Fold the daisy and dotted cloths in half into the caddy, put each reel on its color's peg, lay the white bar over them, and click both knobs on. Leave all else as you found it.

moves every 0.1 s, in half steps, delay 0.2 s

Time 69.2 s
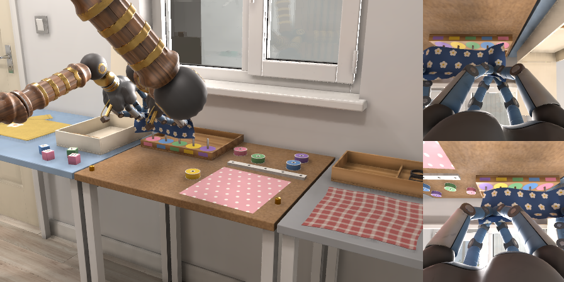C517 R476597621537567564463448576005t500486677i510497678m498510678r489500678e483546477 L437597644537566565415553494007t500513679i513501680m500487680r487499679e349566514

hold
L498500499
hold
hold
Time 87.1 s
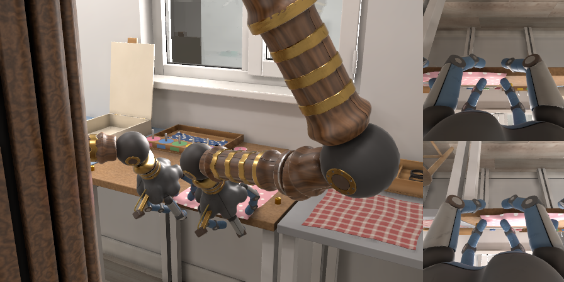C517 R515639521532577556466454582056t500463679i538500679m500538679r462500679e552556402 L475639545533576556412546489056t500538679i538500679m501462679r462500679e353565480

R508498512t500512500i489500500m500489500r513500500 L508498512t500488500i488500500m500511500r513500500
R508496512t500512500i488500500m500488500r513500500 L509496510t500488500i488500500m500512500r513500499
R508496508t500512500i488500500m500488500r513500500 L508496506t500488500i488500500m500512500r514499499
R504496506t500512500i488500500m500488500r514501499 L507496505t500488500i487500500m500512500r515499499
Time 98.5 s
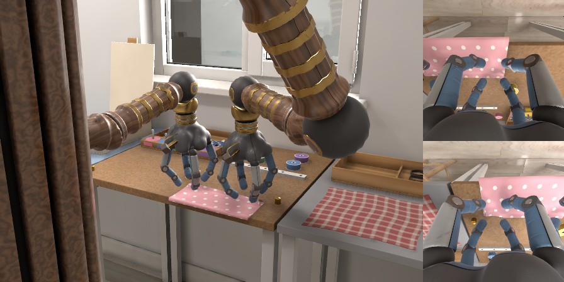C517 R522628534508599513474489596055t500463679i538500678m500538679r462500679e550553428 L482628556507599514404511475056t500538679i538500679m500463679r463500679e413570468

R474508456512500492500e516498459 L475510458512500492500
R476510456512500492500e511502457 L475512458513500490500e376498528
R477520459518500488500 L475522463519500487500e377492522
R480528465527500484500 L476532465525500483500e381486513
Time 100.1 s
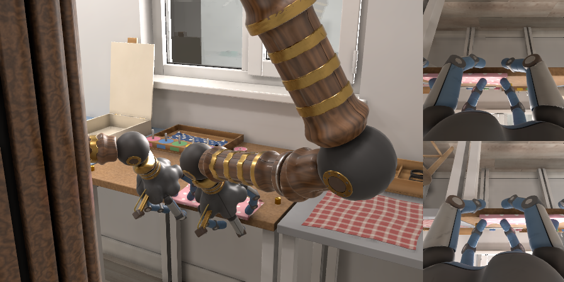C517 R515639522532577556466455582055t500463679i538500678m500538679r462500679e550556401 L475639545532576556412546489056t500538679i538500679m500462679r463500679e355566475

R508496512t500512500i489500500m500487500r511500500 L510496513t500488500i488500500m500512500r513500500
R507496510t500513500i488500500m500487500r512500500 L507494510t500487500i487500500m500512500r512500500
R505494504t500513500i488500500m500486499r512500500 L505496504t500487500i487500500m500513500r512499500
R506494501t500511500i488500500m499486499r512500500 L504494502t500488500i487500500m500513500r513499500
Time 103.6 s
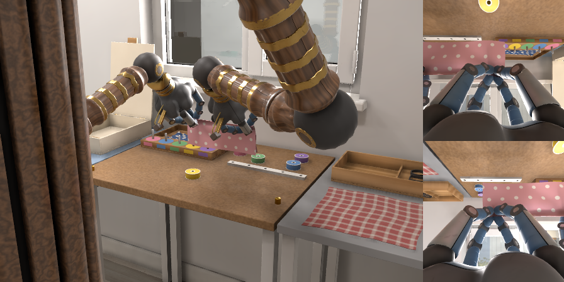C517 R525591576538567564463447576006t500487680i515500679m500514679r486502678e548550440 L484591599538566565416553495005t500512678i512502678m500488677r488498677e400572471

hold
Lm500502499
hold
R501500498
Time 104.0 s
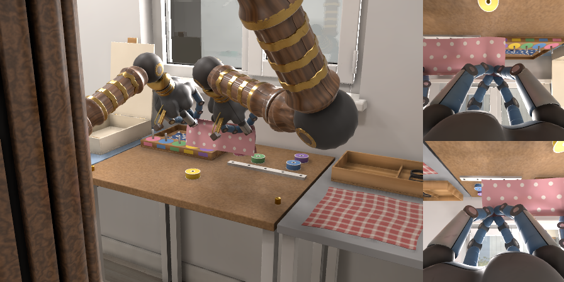C517 R525591576538566565463447576006t500487680i515500679m500513679r486502678e548550439 L484592599538566565416553495006t500513679i513501678m500487678r488498678e400572471

L499500497
hold
hold
R499498497
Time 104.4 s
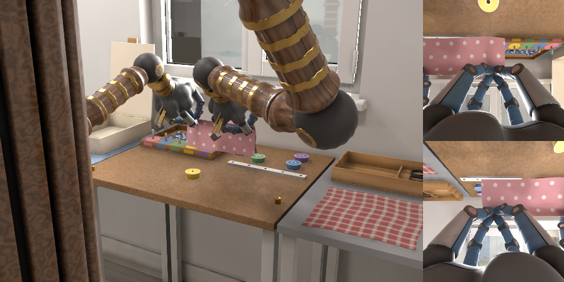C517 R525592576538566565463447576006t500487680i515500679m500513679r486502678e548550439 L484592599538566565416553495007t500513679i513501678m500487678r488498678e400572471

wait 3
B504504500
B510510500
B518517500
B525524500
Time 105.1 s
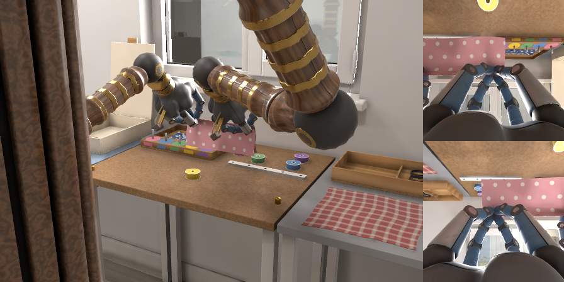C517 R525591578538566565463447576006t500487680i515500679m500513679r486502678e548550442 L484591601538566565415553495007t500513679i513501678m500487678r488498678e399572473

B532531500
L497500503 B537536500
B542540500
B545544500
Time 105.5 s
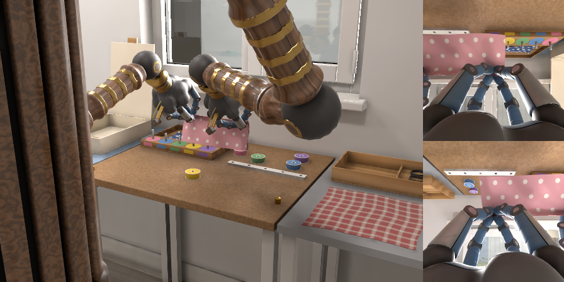C517 R519592600538566565463447576006t500487680i515500679m500513679r486502678e543550460 L479592623538566565415553495007t500513679i513501678m500487678r488498678e396571491

B547546500
B548546501
B548546501
B546545500
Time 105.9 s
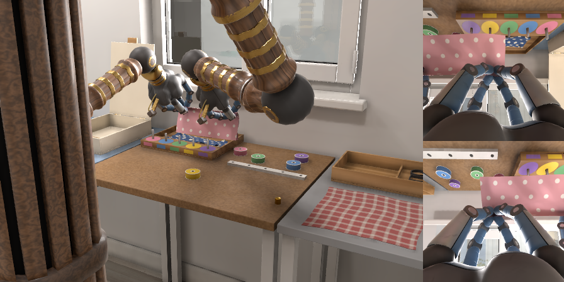C517 R512592628538566565462447576006t500487680i515500679m500513679r486502678e537550487 L472592651538566565416553495007t500513679i513501678m500487678r488498678e389572518

B544543500
B541539500
B536535500
B530530500
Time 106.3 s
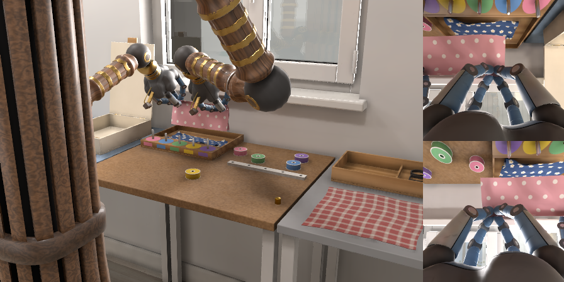C517 R506592653538566564462447576006t500487680i515500679m500513679r486502678e530550514 L465592677538566565416553495007t500513679i513501678m500487678r488498678e382572545

B524523501
B517516501
B510509500
hold
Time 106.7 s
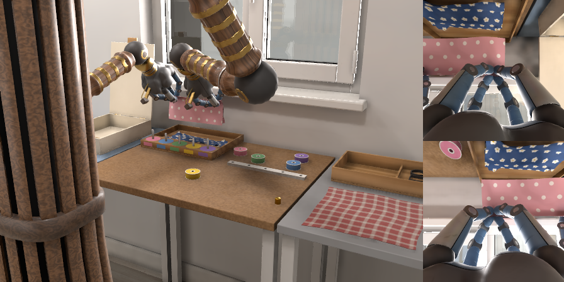C517 R502592666538566564462448576006t500487680i515500679m500513679r486502678e527550529 L462592689538566565416553495007t500513679i513501678m500487678r488498678e378572560

hold
hold
hold
hold
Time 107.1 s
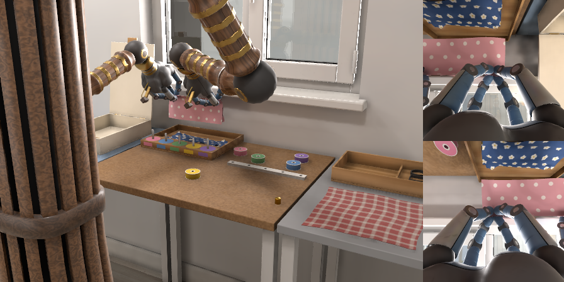C517 R503591666538566565462447576006t500487680i515500679m500513679r486502678e526550530 L462591689538566565416553495007t500513679i513501678m500487678r488498678e378572561

hold
hold
hold
hold
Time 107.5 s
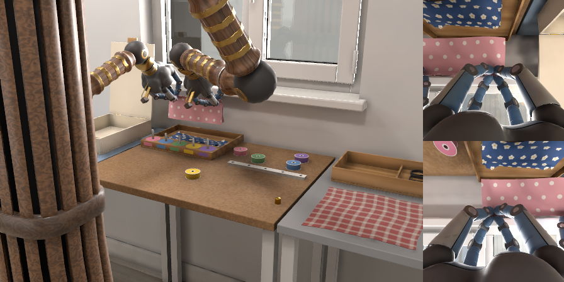C517 R503592667538566565462447576006t500487680i515500679m500513679r486502678e526550530 L462592690538566565416553495007t500513679i513501678m500487678r488498678e378572561

hold
hold
hold
hold
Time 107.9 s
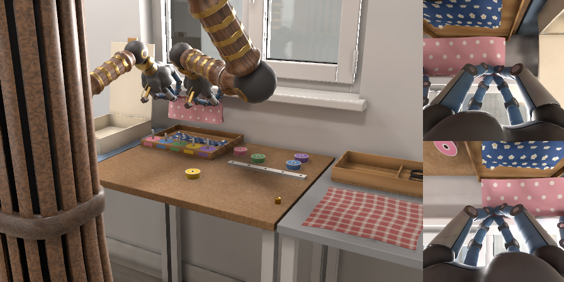C517 R503592667538566565462447576006t500487680i515500679m500513679r486502678e526550530 L462592690538566565416553495007t500513679i513501678m500487678r488498678e378572561

hold
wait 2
R507508510503500497500 L507508510503500497500
R516520523509500495500 L518520523509500495500
R528534534515500491500 L529534537515500491500
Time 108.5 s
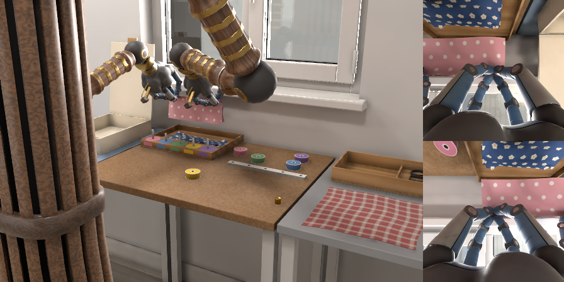C517 R503592667538565565462447576006t500487680i515500679m500513679r486502678e526550530 L463592691538565565416554495007t500513679i513501678m500487678r488498678e379571561

R537544545520500489500 L537542545519502491500
R540550548520500489500e486500516 L539546550520502489500
R538550547517500490500e487496525 L538546547517500490500t500496498m500503498
R531546538 L531546540i495499497m500504498r505502498
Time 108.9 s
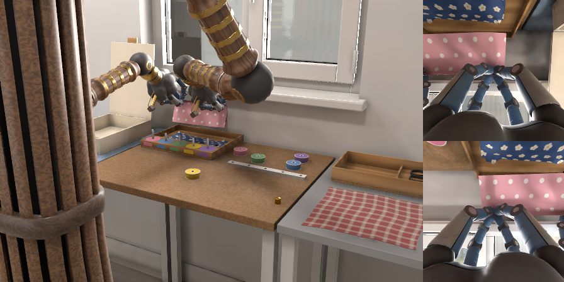C517 R510600676542556571459442570006t500487680i515500679m500513679r486502678e524551532 L470600699542556571419558502007t500513679i513501678m500487678r488498678e386570561

R522542529500500500500 L521542531503500499500m500505497r506502497
R515532520496500505500 L514532522497500503500t500496498i494499497
R509524510493500506500 L508524512494500504500
R498516495491500505500 L498516495491500505500
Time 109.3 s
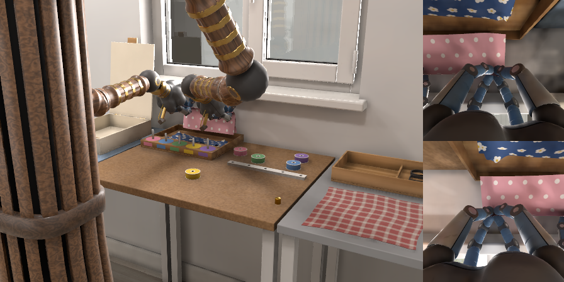C517 R516610684544551574458440568006t500487680i515500679m500513679r486502678e521549538 L476610708544551574421561505006t500513679i513501678m500487678r488499678e397568564

R490508483489500506500 L488508482489500506500t500497498i497499498m500503499r503502498
R481506468485500509500 L481508468483500510500m500502499
R478508460480500511500e512494497 L476508461479500513500e503500493
R477514457476500514500e514492502 L475512458476500514500e509498495
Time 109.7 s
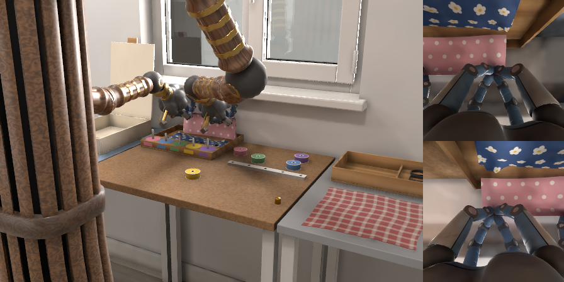C517 R515613683541559570460443572006t500487680i515500679m500513679r486502678e522549537 L475614706541559570418557500006t500513679i513501678m500487678r488498678e397568564

R478516462474500515500 L477516459474500515500t500495498i494499497m500505497r506502497e517494501
R480518467471500516500 L480518465473500516500t500494497i492499496m500507496r508502496e534490508
R484518471470500517500 L484518471471500516500t500493496i490499495m500509495r509502495
R487520475470500517500 L486520476470500517500t500493496r510502494
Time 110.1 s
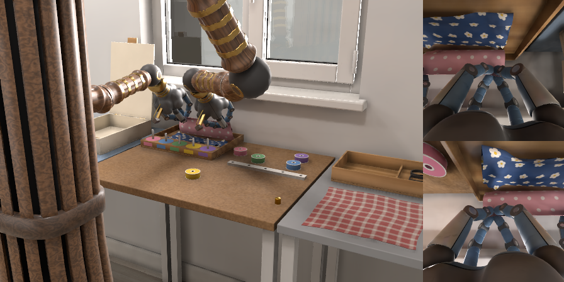C517 R510618673533576556467454582006t500487680i515500679m500513679r486502678e525548538 L469618697533576556412546490006t500512678i513501678m500487677r488498678e399567563

R487520479470500517500 L487520479470500517500i491499495r509502495
R488520482469500517500 L490518483470500517500t500494497i492499496m500508496
R491518485469500517500 L491518485470500517500r508502496
R494518489470500517500 L492518488470500517500m500507496
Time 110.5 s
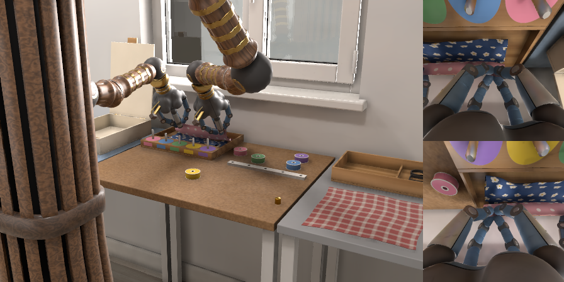C517 R507623668524588541471466590006t500487680i515500679m500513679r486502678e525544544 L467623692524588541407534483005t500512678i512502678m500488677r488498678e409563568

R494520489471500516500 L494520489470500517500t500495497i493498496
R495518491474500515500 L495520491473500516500i494498497m501506497r507502497
R496518494476500514500 L495518496476500515500t500497498i496498497m501504498r505502497
R497514497483500510500 L497512497482500512500t500497499i497499498m501503499r504502498e538462547
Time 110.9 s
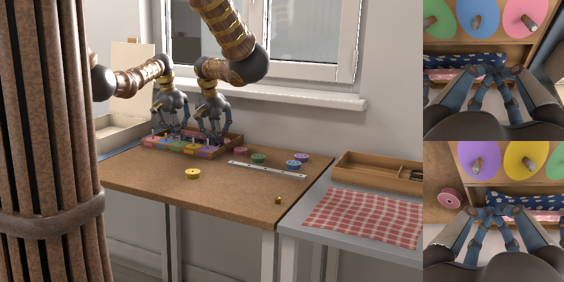C517 R505628665511598518474485595006t500487680i515500679m500513679r486502678e523539553 L465628689511598518404515477005t500512678i512501678m499487678r488498678e420556578

R498508499489500506500 L498506499489498506500m500504498
R499502497494500504500 L497502497
L497500497499500502500t500498499i497499499m500503499
Lr504502498
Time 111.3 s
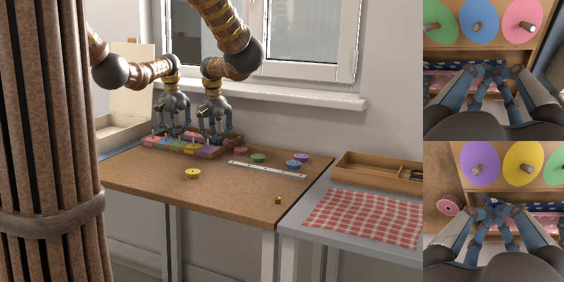C517 R505631665505600508475493597006t500487680i515500679m500513679r486502678e520536559 L464631688506599509403508475006t500512679i513501678m500487678r488498678e425551584

hold
hold
Li498499499m500502499r503502499
Lr502502499
L498496499t500499499i499499499m500501499
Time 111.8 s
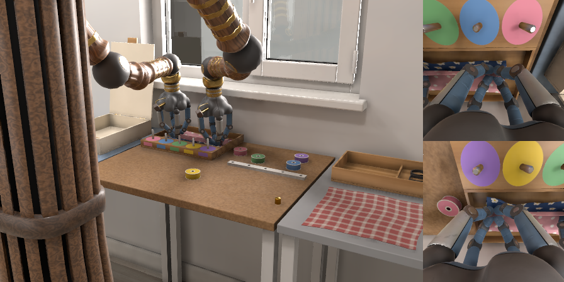C517 R505631665505600508475493597006t500487680i515500679m500513679r486502678e520536559 L464631688505599509403507475006t500512679i513501679m500487678r488498678e425551584

hold
L498498499m500501500r501502500
Lt500498499i498499499m500502499r503502499
Lt500496499i496499498m500504498r504502498
hold
Rt500501499m500499499r499498500 Lt500498499i497499499m500503499r503501498
R497498497t500496500i503500500m500503500r496498501 L497498497497500501500t500503499i502499499m500498499r498502499
R495498491497500503500t500492499i506500500m500508500r493499501 L494498493495500502500t500509500i508499500m500493500r492502500
